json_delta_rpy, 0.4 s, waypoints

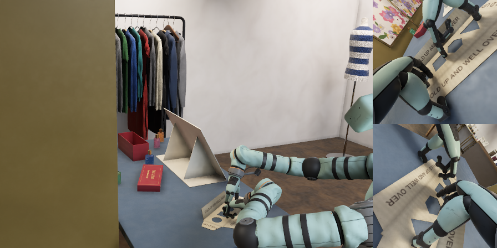R 627 -43 9, 1 -1 -100, -8 100 -1, 60, tips 12 -10 102, 13 88 104, 5 37 63. L 569 51 1, 15 1 -99, -99 -3 -15, 27, tips 13 -12 91, 13 -66 91, 5 -37 63. Base. Camera 39 1166 707, 54 -80 -27, -82 -57 3

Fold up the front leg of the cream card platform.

{"right": {"position": {"x": -0.9, "y": -2.5, "z": -18.7}, "rotation": {"roll": -1.6, "pitch": 0.7, "yaw": 1.0}, "grip": 0.57, "thumb": {"thumb_x": -1.1, "thumb_y": 4.9, "thumb_z": 1.0}, "index": {"index_x": 6.6, "index_y": -15.0, "index_z": 3.7}, "middle": {"middle_x": 0.0, "middle_y": 0.1, "middle_z": 0.0}}, "left": {"position": {"x": 11.3, "y": 1.4, "z": -3.0}, "rotation": {"roll": 0.2, "pitch": 0.4, "yaw": 0.5}, "grip": 0.18, "thumb": {"thumb_x": 0.8, "thumb_y": -4.5, "thumb_z": -0.9}, "index": {"index_x": -0.1, "index_y": 0.6, "index_z": -0.6}, "middle": {"middle_x": -0.6, "middle_y": 0.0, "middle_z": -0.5}}, "base": {"forward": 0.2, "left": 0.1, "turn_left": 0.0}}
